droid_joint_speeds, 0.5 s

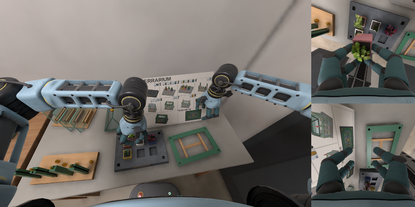R joints 90 63 -96 112 -93 84 38, 442 -259 171, 1 0 -100, -98 -19 -1, 45, tips 19 -31 131, 19 30 131, -19 31 131, -19 -31 131. L joints 89 30 -88 125 -84 100 26, 306 75 215, -10 16 -98, 33 -93 -18, 33, tips 19 24 131, 19 -26 131, -19 -10 127, -19 10 128. Torso joints 760. Base. Head -3 51. Camera 130 -5 635, 63 -3 -77, -5 -100 0

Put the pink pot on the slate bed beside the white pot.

[-0.03, 0.00, 0.01, 0.00, -0.02, -0.01, 0.00, 0.60, 0.000, 0.000, 0.000, 0.000, 0.000, 0.000, 0.000, 0.000, 0.000, 0.000, 0.000, 0.000, -0.33, -0.14, -0.41, -0.14, -0.52, -0.29, -0.27, 0.83, 0.000, 0.000, 0.001, 0.000, -0.002, 0.001, 0.000, 0.000, 0.000, 0.000, 0.000, 0.000, 0.007, 0.000, 0.000, 0.000, 0.00, 0.00]
